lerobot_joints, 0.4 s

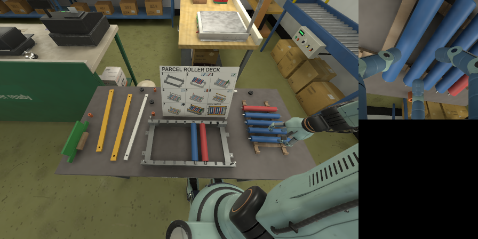R joints 48 13 127 30 30 -71, 286 -281 94, 20 -1 -98, 98 -3 20, 51, tips 0 -34 147, 29 16 147, -29 16 147. Torso joints 264. Base. Head 1 60. Camera 40 211 645, 50 1 -87, 2 -100 0
{"j1.pos": 48.3, "j2.pos": 12.7, "j3.pos": 126.6, "j4.pos": 30.3, "j5.pos": 30.0, "j6.pos": -71.3, "grip.pos": 36, "thumb_x.pos": 0.0, "thumb_y.pos": -33.7, "thumb_z.pos": 146.7, "index_x.pos": 29.1, "index_y.pos": 16.4, "index_z.pos": 146.6, "middle_x.pos": -29.2, "middle_y.pos": 16.4, "middle_z.pos": 146.6, "t1.pos": 263.6, "forward.pos": 0.0, "left.pos": 0.0, "turn_left.pos": 0.0, "pan.pos": 1.0, "tilt.pos": 60.1}

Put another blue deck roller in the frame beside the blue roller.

{"j1.pos": 47.2, "j2.pos": 19.7, "j3.pos": 128.8, "j4.pos": 41.1, "j5.pos": 22.1, "j6.pos": -81.9, "grip.pos": 36, "thumb_x.pos": 0.0, "thumb_y.pos": -33.8, "thumb_z.pos": 146.6, "index_x.pos": 28.6, "index_y.pos": 16.4, "index_z.pos": 146.7, "middle_x.pos": -28.5, "middle_y.pos": 16.6, "middle_z.pos": 146.9, "t1.pos": 263.6, "forward.pos": 0.0, "left.pos": 0.1, "turn_left.pos": 0.0, "pan.pos": 0.8, "tilt.pos": 60.1}
